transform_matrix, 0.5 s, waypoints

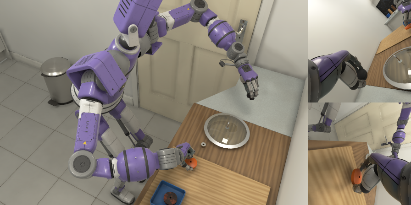R 459 -155 52, 53 22 -82, -38 92 -1, 30, tips 15 16 124, 15 78 125, 6 44 69, -10 40 61. L 580 262 150, 49 -23 -84, -51 70 -49, 34, tips 15 -22 124, 23 -70 125, 6 -70 125, -10 -43 55. Base. Camera 637 -804 1098, -33 61 -72, 88 47 0
right matrix: -0.756 -0.384 0.529 0.459 -0.318 0.923 0.216 -0.155 -0.572 -0.005 -0.821 0.052; gripper: 0.030; thumb: 0.015 0.016 0.124; index: 0.015 0.078 0.125; middle: 0.006 0.044 0.069; ring: -0.010 0.040 0.061
left matrix: -0.702 -0.513 0.493 0.580 -0.674 0.703 -0.228 0.262 -0.229 -0.493 -0.839 0.150; gripper: 0.034; thumb: 0.015 -0.022 0.124; index: 0.023 -0.070 0.125; middle: 0.006 -0.070 0.125; ring: -0.010 -0.043 0.055
base: 0.000 0.000 0.000

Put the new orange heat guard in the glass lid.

right matrix: -0.676 -0.563 0.475 0.488 -0.464 0.826 0.320 -0.047 -0.572 -0.004 -0.820 0.087; gripper: 0.015; thumb: 0.016 0.031 0.122; index: 0.016 0.064 0.123; middle: 0.006 0.044 0.065; ring: -0.010 0.042 0.057
left matrix: -0.702 -0.513 0.493 0.580 -0.674 0.703 -0.229 0.262 -0.229 -0.493 -0.839 0.149; gripper: 0.019; thumb: 0.016 -0.040 0.119; index: 0.023 -0.061 0.123; middle: 0.006 -0.062 0.123
